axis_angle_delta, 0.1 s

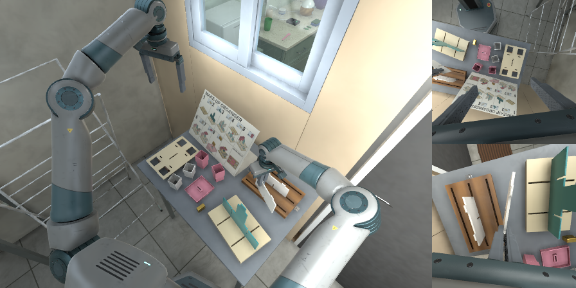R 649 -137 159, 1 0 -100, -73 68 -1, 4. L 677 302 550, 0 0 -100, 0 100 0, 128. Base. Camera 111 -179 1088, 55 27 -79, 43 -90 -2

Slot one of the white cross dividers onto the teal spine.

right position: -4.2 -1.1 2.9; rotation: -0.01 0.04 -1.00 18.5; gripper: 0.0
left position: 0.0 0.0 0.0; rotation: 0.69 -0.71 -0.11 0.1
base: 0.0 0.0 0.0
